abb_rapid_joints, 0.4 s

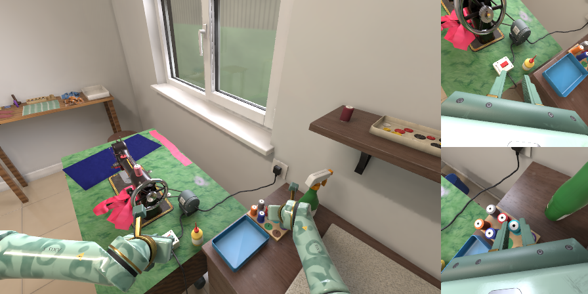R joints 39 -15 -10 48 158 52 -11, 643 -27 866, 63 18 -75, 27 -96 -1, 23. L joints 34 65 -74 136 31 -94 -61, 377 283 946, 66 14 -74, 21 -98 -1, 34. Torso joints 420. Base. Head 18 34. Camera 125 28 1476, 79 26 -56, 31 -95 0
T_ROB_R: MoveAbsJ [39.0,-15.2,-10.3,48.2,158.3,51.9,-10.6], vmax, fine, tool0;
T_ROB_R: g_MoveTo 23.0;
T_ROB_L: MoveAbsJ [34.3,64.7,-74.2,135.7,30.7,-94.3,-60.6], vmax, fine, tool0;
T_ROB_L: g_MoveTo 34.3;
Set_torso [420.0];
Set_base [0.0,0.0,0.0];
Set_head [18.0,34.1];

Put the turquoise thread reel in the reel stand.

T_ROB_R: MoveAbsJ [39.5,-15.3,-9.8,46.1,158.7,50.1,-10.1], vmax, fine, tool0;
T_ROB_R: g_MoveTo 16.9;
Set_head [18.0,34.2];
